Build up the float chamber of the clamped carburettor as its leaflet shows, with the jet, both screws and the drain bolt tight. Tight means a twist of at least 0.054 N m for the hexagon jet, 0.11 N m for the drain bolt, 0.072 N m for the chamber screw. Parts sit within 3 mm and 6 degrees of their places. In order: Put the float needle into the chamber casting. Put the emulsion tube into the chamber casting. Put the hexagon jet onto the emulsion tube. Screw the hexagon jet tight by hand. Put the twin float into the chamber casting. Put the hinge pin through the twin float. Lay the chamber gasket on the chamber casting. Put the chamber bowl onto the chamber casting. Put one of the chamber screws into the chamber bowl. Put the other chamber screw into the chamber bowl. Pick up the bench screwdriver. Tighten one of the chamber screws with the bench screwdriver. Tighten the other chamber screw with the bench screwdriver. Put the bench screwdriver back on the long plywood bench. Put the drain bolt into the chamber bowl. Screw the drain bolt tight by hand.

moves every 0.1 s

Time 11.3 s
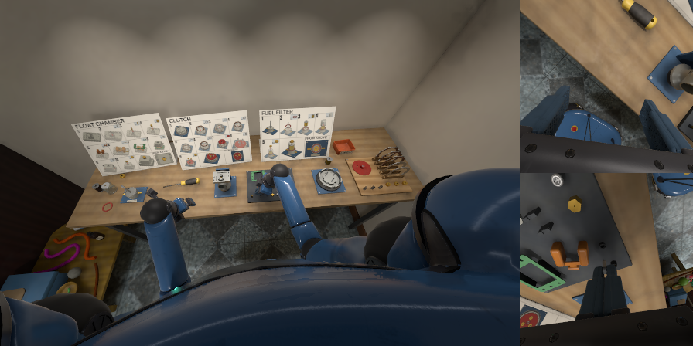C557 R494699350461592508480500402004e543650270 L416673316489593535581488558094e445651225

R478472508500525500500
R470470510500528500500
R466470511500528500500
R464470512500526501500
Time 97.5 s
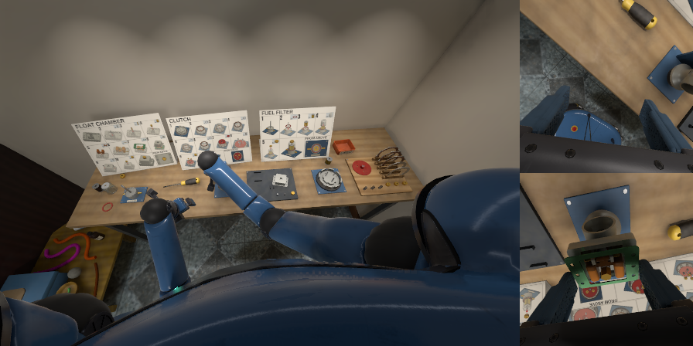C557 R450678366497593537400501492083e510635291 L416673316489593535581488558094e445651225

R500505500
R500505500
R500504500
hold
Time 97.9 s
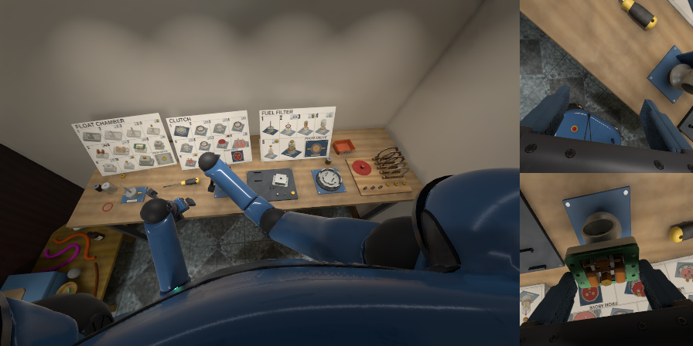C557 R450680366497593537400500492083e510636291 L416673316489593536581488558094e445651226

hold
R500500500500500500514
hold
hold
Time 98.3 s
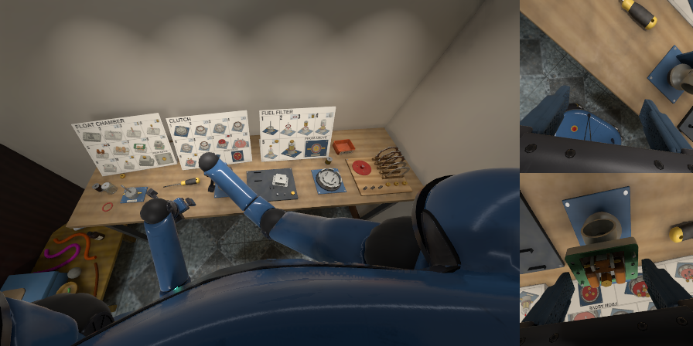C557 R450681366497593537400500492094e510636290 L416673316489593535581488558094e445651226

hold
hold
hold
R501487500
R506476500500501500500
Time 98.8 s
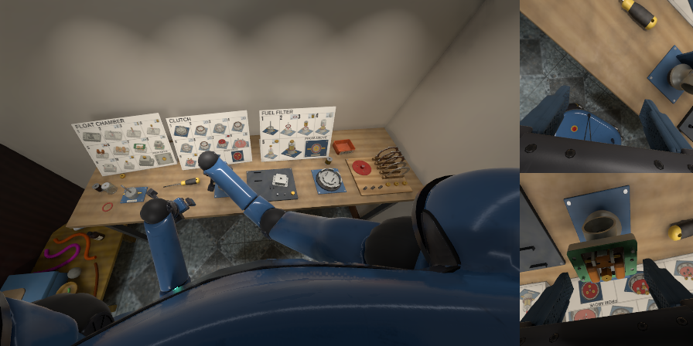C557 R451677366497593537400500492094e510636291 L416673316489593535581488558094e445651225

R521476502500503500500
R538483504500505500493
R548492505500506500500
R553501505499506500488
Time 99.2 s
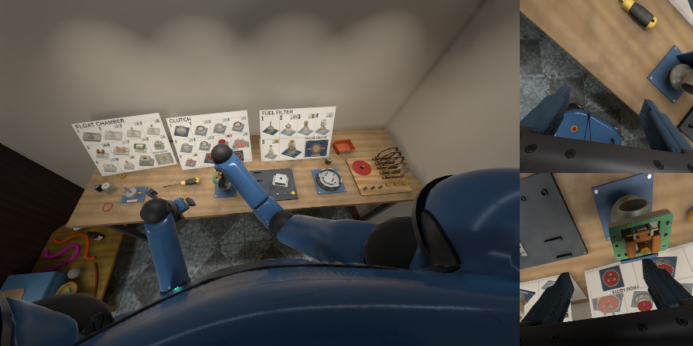C557 R467671367499593537400500499085e517639289 L416673316489593536581487558094e445651226

R554507506499505500500
R553509506500504499495
R552511506500504499500
R551513506500504500497
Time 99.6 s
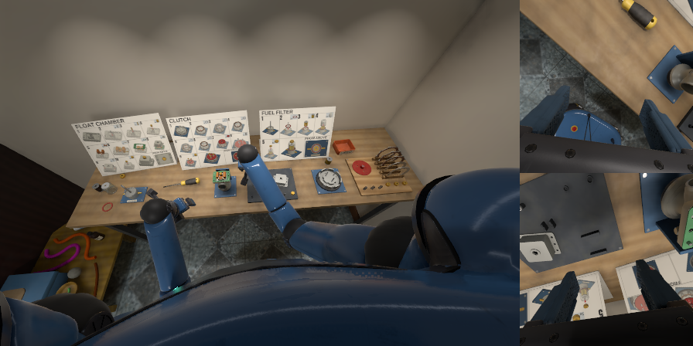C557 R491675370502593536400500506074e529644285 L416673316489593536581487558094e445651226

R551515505500504500500
R551517505500504499500
R550519505500504499500
R548521505500504500500
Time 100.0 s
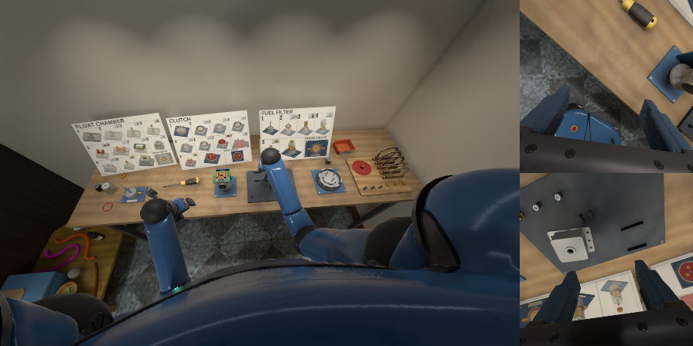C557 R513683372504593535401500511074e538648280 L416673316489593536581487558094e445651226

R543524504500505500500
R536526504500505499500
R524524502500503499500
R513518501500502500500
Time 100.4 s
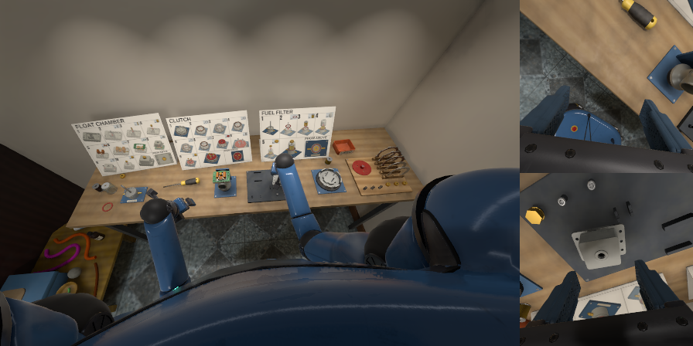C557 R526694373506594535401500517074e542649276 L416673316489593536581488558094e445651226

R505510500
hold
hold
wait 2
R500507500
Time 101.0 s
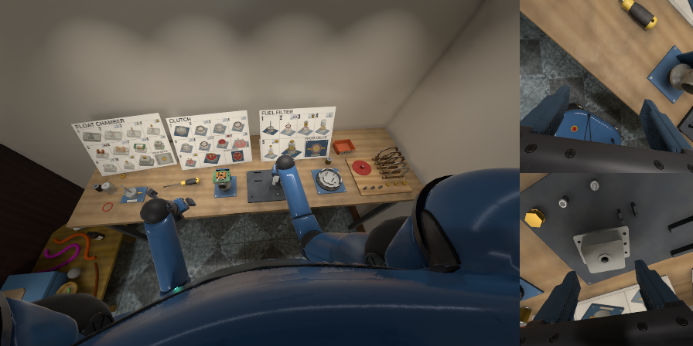C557 R527696373506594535402500518074e543649276 L416673316489593536581488558094e445651226

R500514500500500500497
R500517500
R500517500
R500515500
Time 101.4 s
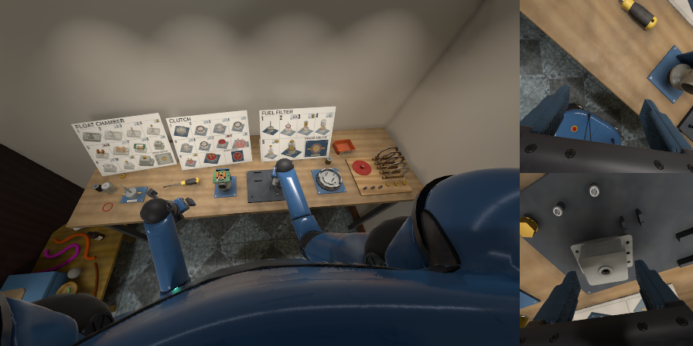C557 R527703374506594535402500518073e543649275 L416673316489593535581488558094e445651226

R501512499500500500497
R500507500
hold
hold
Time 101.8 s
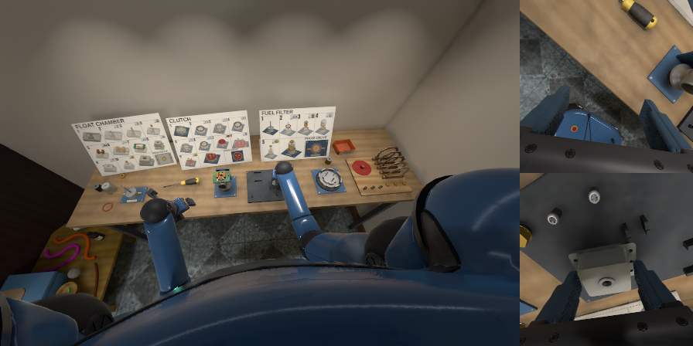C557 R527706374506594535402500518070e543649276 L416673316489593536581488558094e445651226

R500499499500500500460
R500500499500500500460
R500500500500500500460
R500500500500500500490
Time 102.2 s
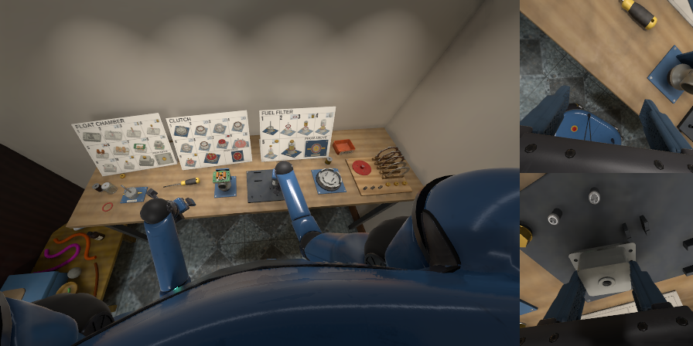C557 R527706373506594535402500518058e543649275 L416673316489593536581488558094e445651226

R500500500500500500490
R500500500500500500490
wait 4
R496489500500499500500
R490477499500498500500
R478469497500497500500
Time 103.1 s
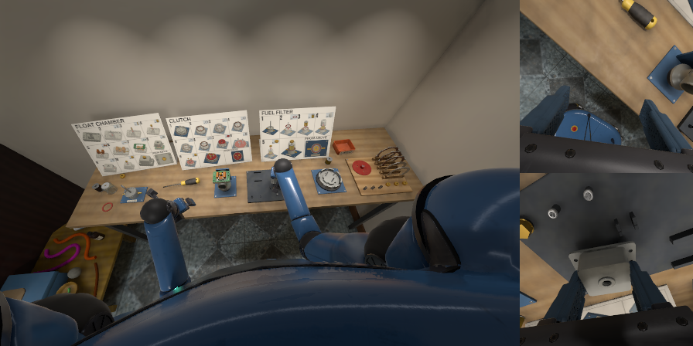C557 R524700373506594535401500516058e542649275 L416673316489593535581488558094e445651225

R467466496500496500500
R459467495500495500500
R455469494500495500500
R454472494500496500500
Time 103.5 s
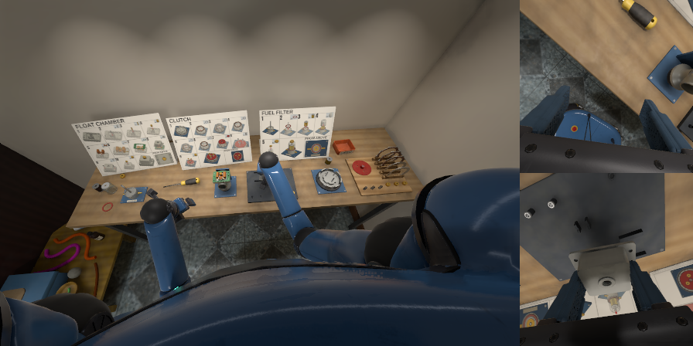C557 R506686371503593536400500509058e538648278 L416673316489593535581488558094e445651226

R453474494500497500500
R452475494500497500500
R452476494500496500500
R451478494499496500500
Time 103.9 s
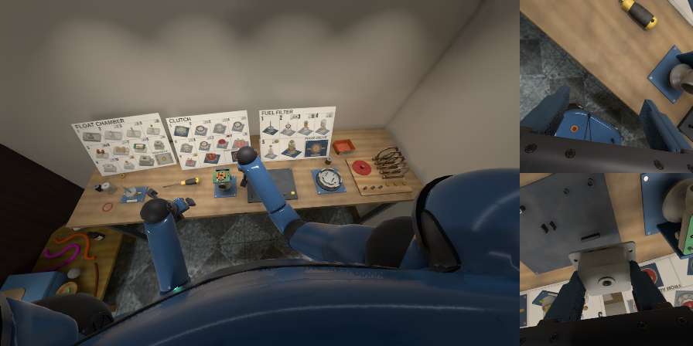C557 R485675368502593536400501504058e529645284 L416673316489593535581488558094e445651226

R450479494499496501500
R450481494500496501500
R450484493500496500500
R451488493500495500500
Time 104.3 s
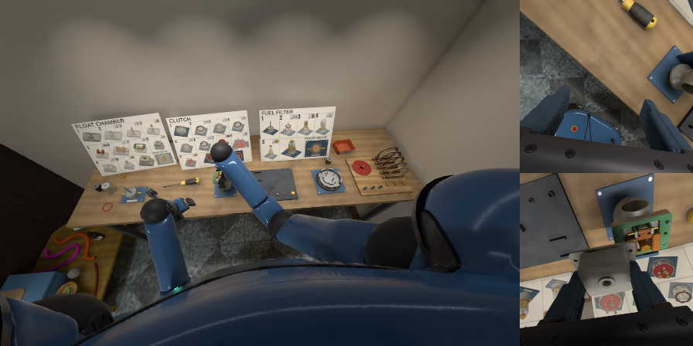C557 R463667365500594535400501498058e517639290 L416673316489593535581488558094e445651225

R455494494500495501500
R468504496500496501500
R482510497500497501500
R494508499
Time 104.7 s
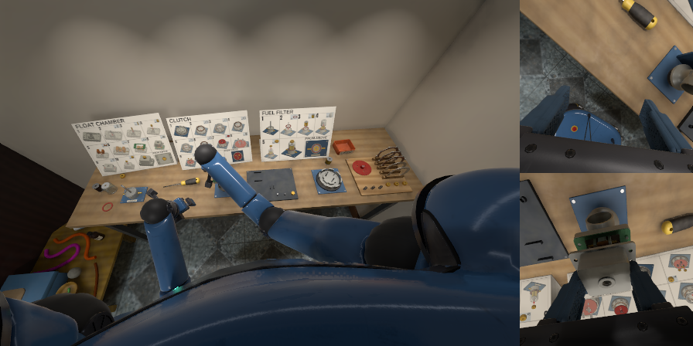C557 R451669364498594535400500493058e510635291 L417673316489593535581488558094e445651226

hold
R501500500
hold
hold
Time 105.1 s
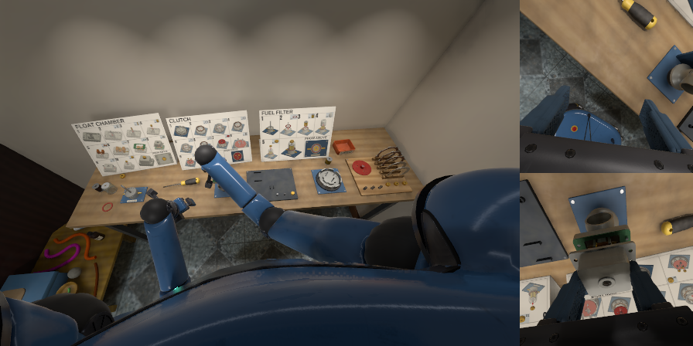C557 R450670364497594535400500492058e509635291 L416673316489593535581488558094e445651226

R500504500500500499500
R500507500
hold
hold
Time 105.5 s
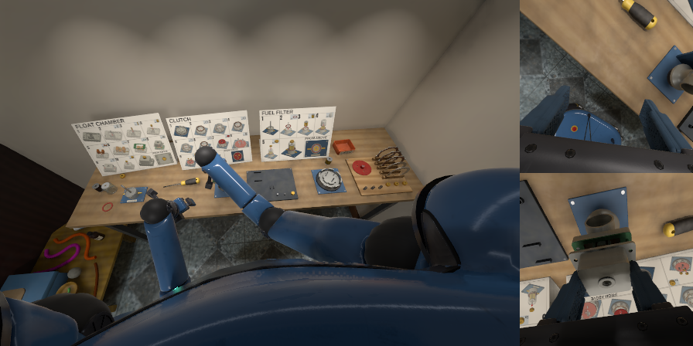C557 R450672364498594535400501492058e509635291 L416673316489593535581488558094e445651225

hold
R500500499
hold
R500502500
R500503500
R501504500
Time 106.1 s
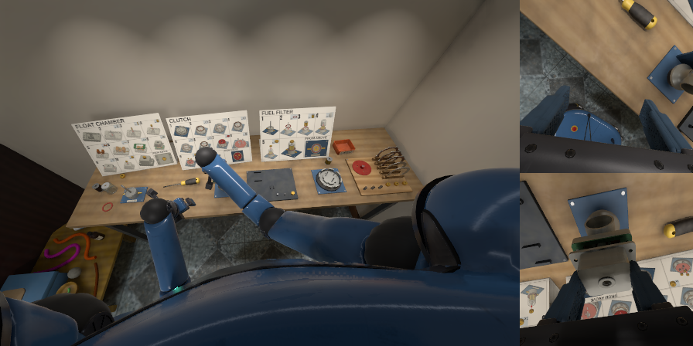C557 R450673364498594535400501492058e509635291 L416673316489593535581488558094e445651225

R500504500
R500504500
R500503499
R500504499
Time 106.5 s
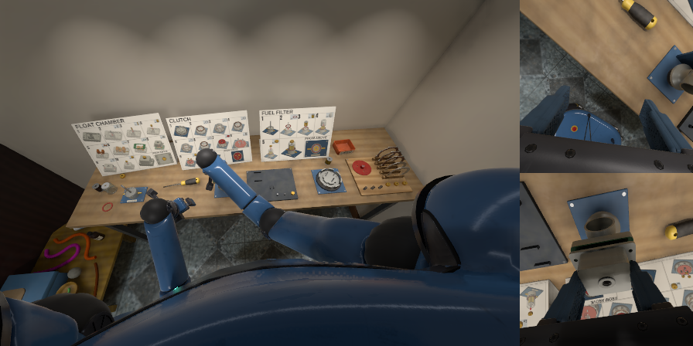C557 R450675364498594535400501492058e510635291 L416673316489593535581488558094e445651225

R500504500
R500504500
R501503500
R501502499
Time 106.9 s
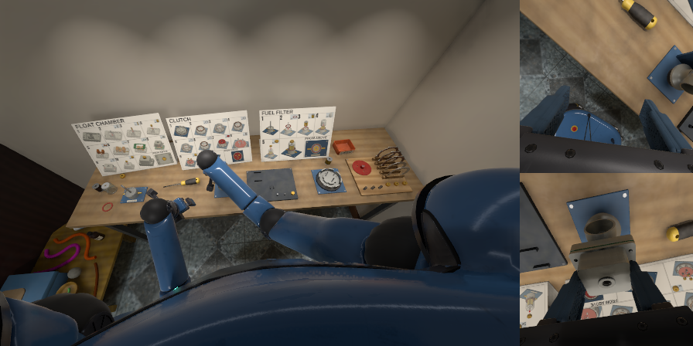C557 R450677364498594535400501492058e510635290 L416673316489593535581488558094e445651225

hold
R500500500499500500500
hold
hold
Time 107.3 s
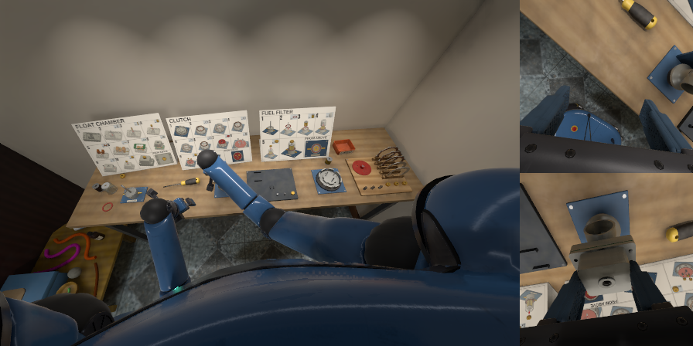C557 R450677364497594534400500492058e510635291 L416673316489593536581488558094e445651226

R500500500500500500515
R500500500500500500510
hold
hold
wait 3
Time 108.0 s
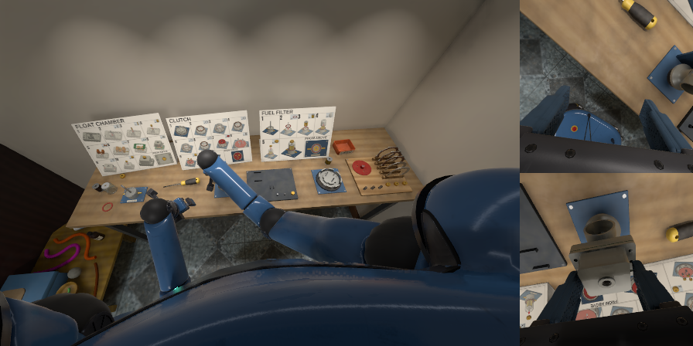C557 R450677364497594534400500492068e510635291 L416673316489593535581488558094e445651225

hold
R501488500
R504476499500499500496
R517474497499494500500
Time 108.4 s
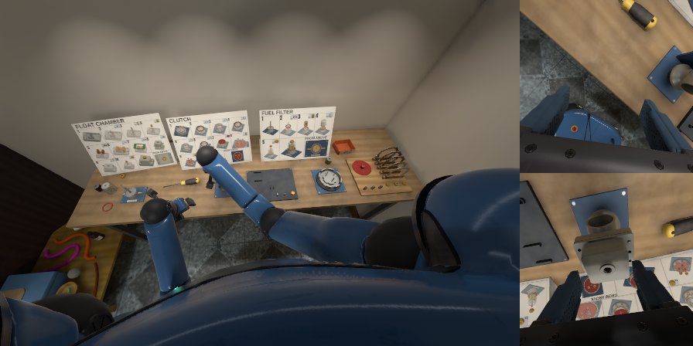C557 R452670364497594534400500490067e510635291 L417673316489593535581488558094e445651225

R532480495498490500485
R544493495498489501500
R550505494499489501489
R551514494500490500500
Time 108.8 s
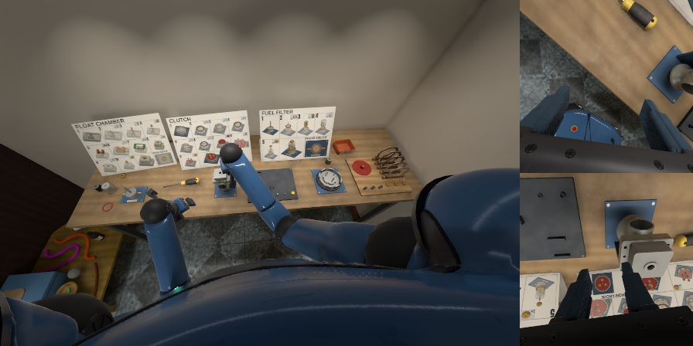C557 R471668361490594531403498474041e522642286 L416673316489593535581487558094e445651225

R550517494499491499490
R548520493497492497500
R547522493495493495494
R547524493493493495500
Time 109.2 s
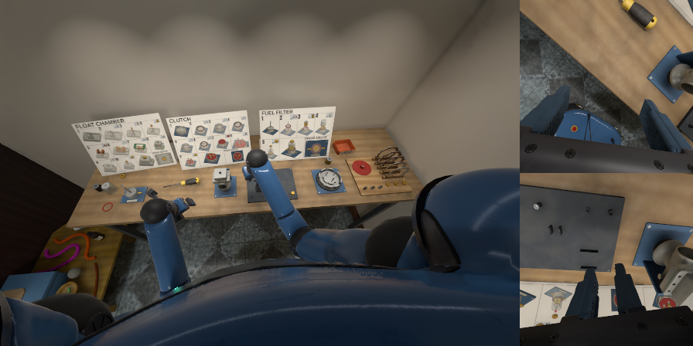C557 R492678358491596525407501462025e534647279 L416673316489593536581487558094e445651226

R547526493492492494500
R546528492490492494500
R544530492489492494500
R539531493489491494500
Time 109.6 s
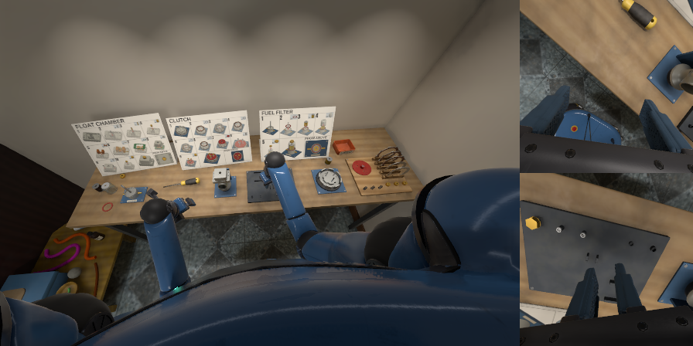C557 R512690355497600509413502451025e540649276 L416673316489593536581488558094e445651226

R532531494490492495500
R521526496494494497500
R511519498497497498500
R504510498499499499500
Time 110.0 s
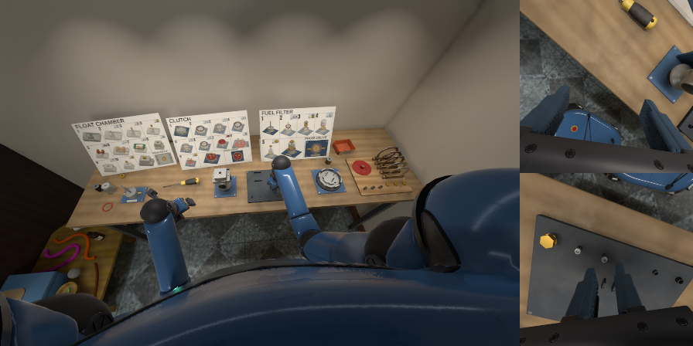C557 R520701353500600500417500444025e542649276 L416673316489593535581488558094e445651225

hold
hold
hold
R500506501500500500497
R501513501500500500496
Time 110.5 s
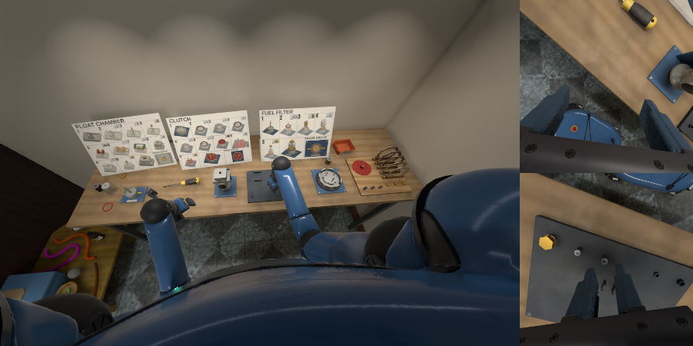C557 R520702353500600500417500444025e542649276 L416673316489593536581488558094e445651226

R501514500
R500511500
R500507499
hold
